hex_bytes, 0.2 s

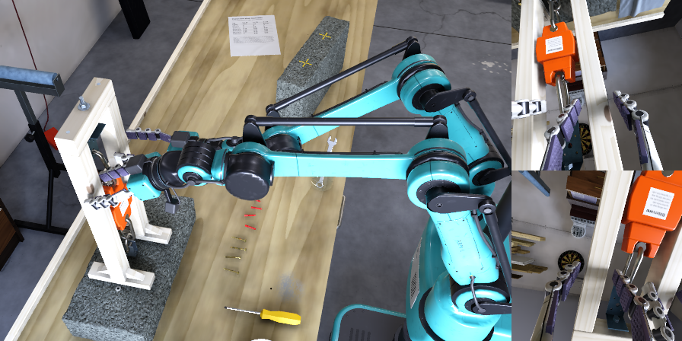R -291 867 836, -98 9 20, -20 0 -98, 64. L -324 852 696, -85 50 17, -20 0 -98, 64. Camera 1328, 0 75 66, 100 0 0

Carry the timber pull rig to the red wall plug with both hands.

8027BD60D80080080072F7F984561280080080072F
